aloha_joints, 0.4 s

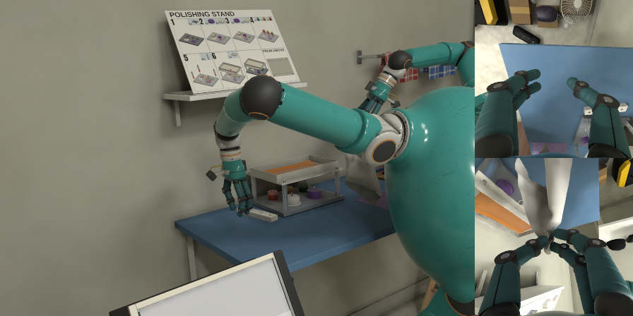R joints 134 76 -78 137 106 -53 -60, 358 -18 321, 26 55 -80, -91 42 0, 2, tips 0 -17 143, 12 8 143, -12 -3 145. L joints 46 118 -39 114 -67 67 17, 369 454 138, 0 -6 -100, 100 0 0, 41, tips 0 30 146, 12 -29 147, -12 -28 146. Torso joints 427. Base. Camera -725 1092 558, 84 -50 -21, -52 -85 -7
[0.798, 2.057, -0.682, 1.996, -1.166, 1.178, 0.305, 0.32, 0.000, 0.030, 0.146, 0.012, -0.029, 0.147, -0.012, -0.028, 0.146, 2.332, 1.334, -1.353, 2.385, 1.848, -0.924, -1.048, 0.02, 0.000, -0.017, 0.143, 0.012, 0.008, 0.143, -0.012, -0.003, 0.145, 0.427, 0.000, 0.000, 0.000]

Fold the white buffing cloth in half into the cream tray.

[0.797, 2.056, -0.683, 1.995, -1.166, 1.177, 0.305, 0.32, 0.000, 0.030, 0.146, 0.012, -0.029, 0.147, -0.012, -0.029, 0.146, 2.330, 1.329, -1.356, 2.385, 1.840, -0.922, -1.041, 0.00, 0.000, -0.011, 0.141, 0.012, 0.008, 0.143, -0.012, -0.009, 0.142, 0.427, 0.000, 0.000, 0.000]
